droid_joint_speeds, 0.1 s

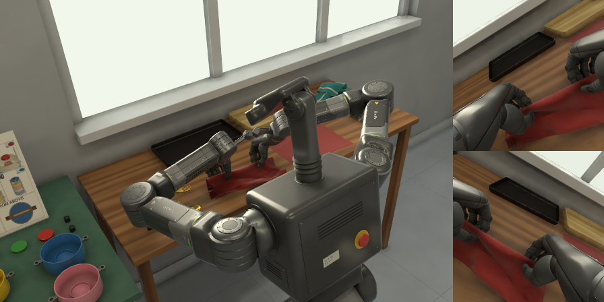R joints 121 56 -112 123 -116 60 -96, 506 -176 36, -7 21 -98, 99 -7 -8, 10, tips 16 38 121, 21 62 124, 4 64 125, -13 62 122, -27 64 109. L joints 94 19 -80 106 53 -85 85, 515 -44 37, -9 -19 -98, -100 6 8, 5, tips 16 -41 121, 21 -60 124, 4 -63 124, -12 -60 122, -27 -62 110. Torso joints 148. Base. Camera -510 584 937, 71 -44 -55, -56 -83 -6

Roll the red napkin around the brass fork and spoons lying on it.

[0.03, 0.00, 0.03, -0.04, 0.10, -0.01, -0.06, 0.93, 0.000, 0.000, 0.000, 0.000, 0.000, 0.000, 0.000, 0.000, 0.000, 0.000, -0.009, 0.003, 0.000, 0.000, 0.000, 0.15, -0.03, -0.07, -0.05, 0.19, 0.00, 0.07, 0.97, 0.000, 0.000, 0.000, 0.000, 0.000, 0.000, 0.000, 0.000, 0.000, 0.000, 0.000, 0.000, 0.000, 0.000, 0.000, -0.006, 0.000, 0.000, 0.00]
